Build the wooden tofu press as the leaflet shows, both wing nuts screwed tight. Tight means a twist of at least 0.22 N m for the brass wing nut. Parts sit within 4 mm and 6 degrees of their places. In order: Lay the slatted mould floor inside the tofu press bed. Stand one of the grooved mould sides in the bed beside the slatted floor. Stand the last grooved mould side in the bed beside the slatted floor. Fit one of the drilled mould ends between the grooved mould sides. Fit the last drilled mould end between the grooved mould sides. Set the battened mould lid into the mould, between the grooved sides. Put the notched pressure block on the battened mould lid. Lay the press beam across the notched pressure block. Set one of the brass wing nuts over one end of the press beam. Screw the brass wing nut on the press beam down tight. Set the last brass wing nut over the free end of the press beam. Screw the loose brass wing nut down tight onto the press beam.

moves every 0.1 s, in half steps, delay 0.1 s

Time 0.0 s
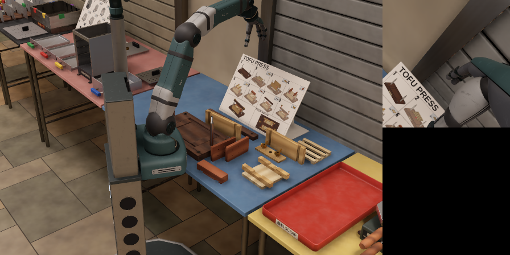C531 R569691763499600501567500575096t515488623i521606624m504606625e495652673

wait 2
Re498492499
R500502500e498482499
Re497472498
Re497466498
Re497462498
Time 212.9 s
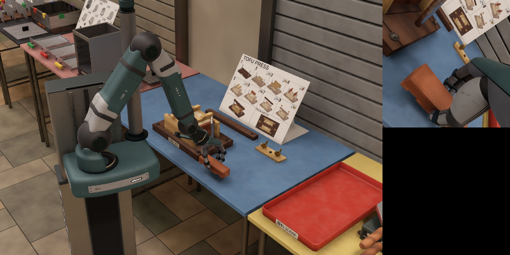C531 R521770638512598485576501565035t515519624i521569625m504569626e461638608

R532416466500512500500
R532418464500510500500
R533418462500510500500
R533416462500510500500
R530416462500510500500
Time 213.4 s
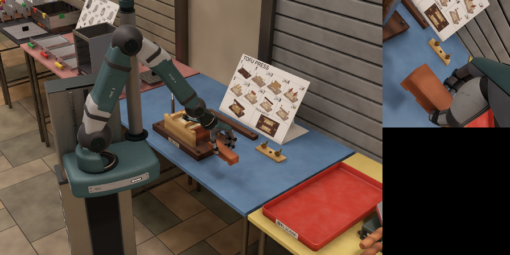C531 R530748630511598484582500557035t515519624i521569625m504569626e448629598

R528420461500510500500
R525432466500508500500
R519450474500506500500
R511472485
hold
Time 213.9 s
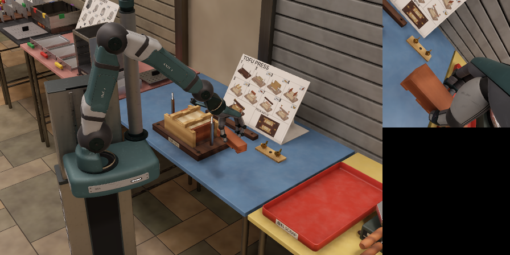C531 R536729622509598483586500550035t515519624i521569625m504569626e439626593

R501498496500500500500
hold
hold
hold
B497500501
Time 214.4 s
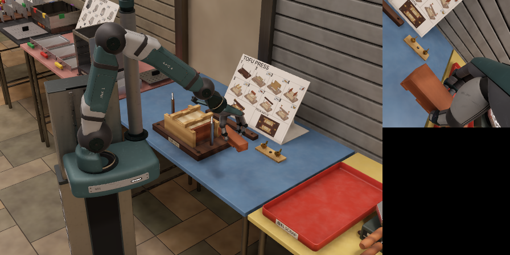C531 R536729621509598483586500550035t515519624i521569625m504569626e439626593

B490500506
R499500502 B479500513
B467499521
B456499527
R498498503 B447499531
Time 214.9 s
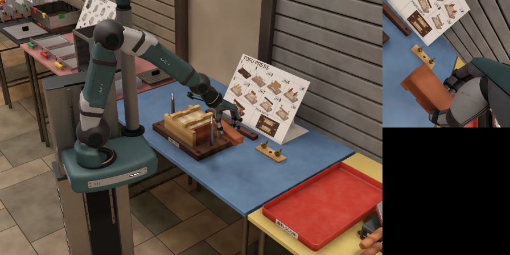C531 R530729639510598484584500555035t515519624i521569625m504569626e434626605

B440498535
B434498540
B431497541
B429497541
B431497541
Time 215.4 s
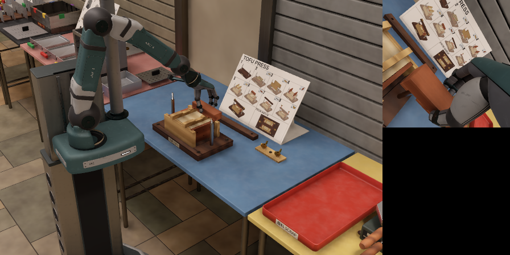C531 R508729686513598485575500566035t515519624i521569625m504569626e418626639

B434498537
B438498535
B444498533
B453499528
B463499521
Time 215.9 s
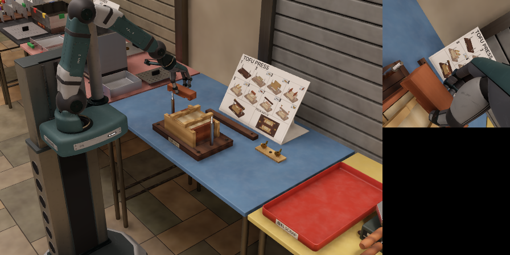C531 R485729722514598487567500574035t515519624i521569625m504569626e403626662

B475499515
R502500497 B486500509
hold
hold
hold
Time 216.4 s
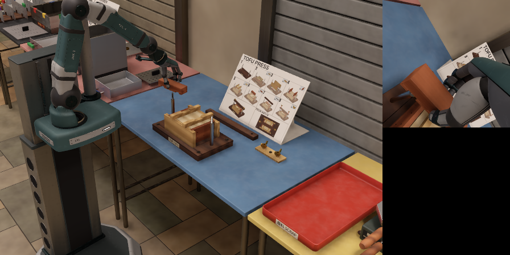C531 R477729732515598487564500577035t515519624i521569625m504569626e395626672

hold
hold
hold
hold
R515502489500504500500t499517497
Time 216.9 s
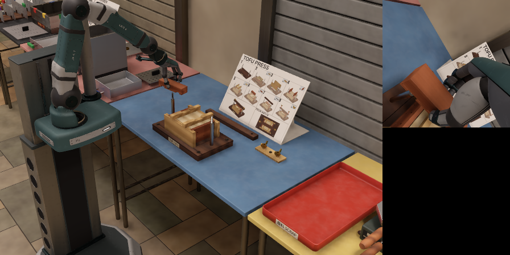C531 R477729732515598487564500577035t515519624i521569625m504569626e395626672

R533508475500508500500
R553512457498512499500
R565514446498516499500
R569514439497518500500
R566520437497516500500t502518497i500491498
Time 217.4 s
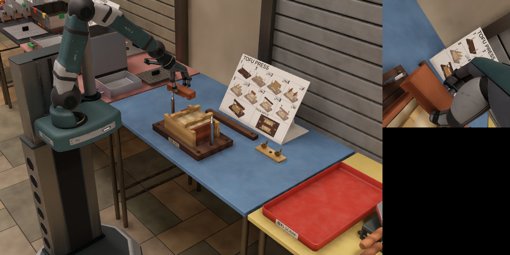C531 R490732722513598485573501569035t514519624i521568625m504569626e402627673

R552540446498512499500
R535560459498508499500
R519562477
R507552490500502500500
R501530496
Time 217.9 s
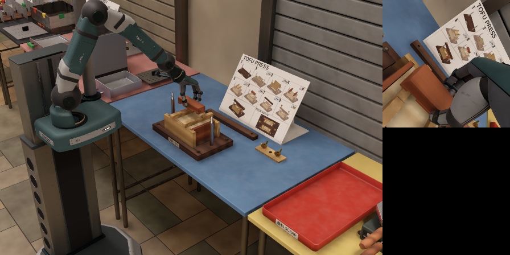C531 R498745713512598483577502564035t515519625i522569625m504569626e413632675

hold
R498500499
hold
R500500500
R501502498500502500500
R501506498502504501500
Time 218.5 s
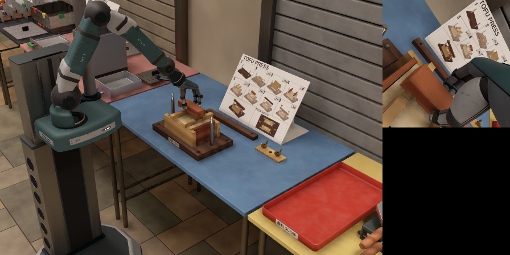C531 R498746713512598483577502563035t515519625i522569625m504569626e413632676

R500510500
R500512500
R498512499
R498510499
R500510500
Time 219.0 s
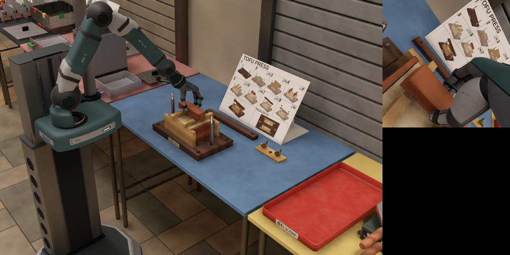C531 R498749713511598483578502562035t515519625i522569625m504569626e415633676

R500512500
R500512500
R498512499
R500510500
R500510500
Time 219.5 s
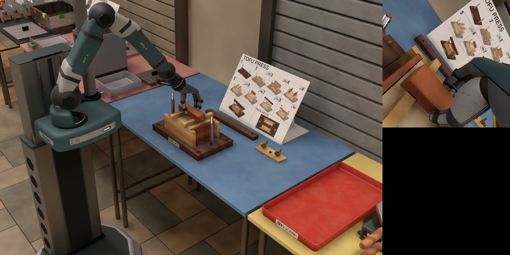C531 R498752713511598483578502562035t515519625i522569625m504569626e417635677

R500508500
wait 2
Rt501511498i499494499m500496499
Rt500502500i500499500m500499500
Rt500498500i500502500m500502500
Rt500496500i500504500m500504500
Rt500493500i500509500m500510500
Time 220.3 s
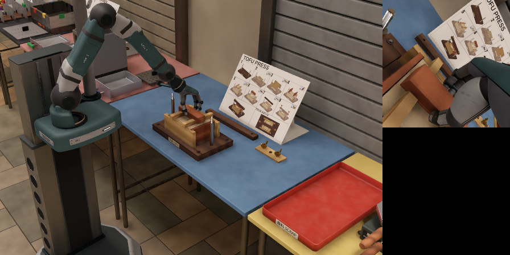C531 R498753713511598483578502562038t515517625i521571626m504571626e418635677

Rt500492500i500510500m500511500
R500500500t500497500i500507500m500507500
Rt500501499m500502499
Rt500502500
Rt500502500
hold
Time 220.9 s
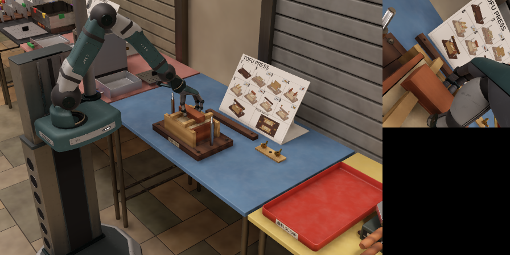C531 R498754713511598483578502562052t515513625i521580626m504580625e418635677

hold
R500478500
R502456501
R517440510
R537442520
R566470536500500500500
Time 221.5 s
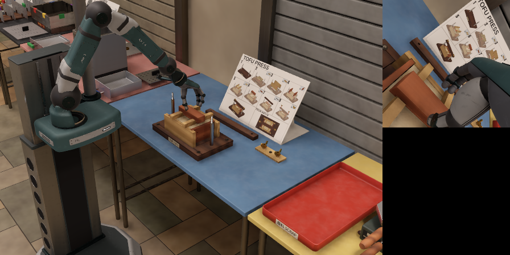C531 R500745714511598483578502562052t515513625i521580626m504580625e415633676

R583504546
R591524552501500498500
R594528554
R594528554501498498500
R593528556
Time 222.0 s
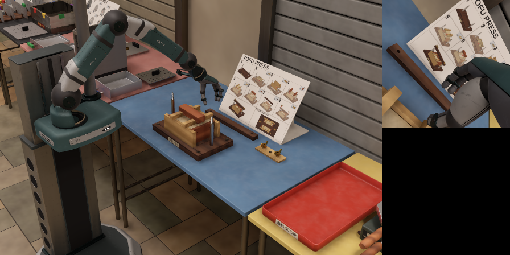C531 R525747727511598484578502563052t515513625i521580626m504580625e431647684

R590532556
R584540551502500497500
R562564538
R537586524
R516586512
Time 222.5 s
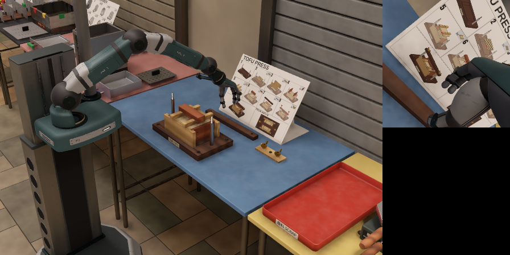C531 R543761738511598485578501563052t515513625i521580626m504580625e446668692

R505568504
R500538500
hold
hold
hold
R499532502
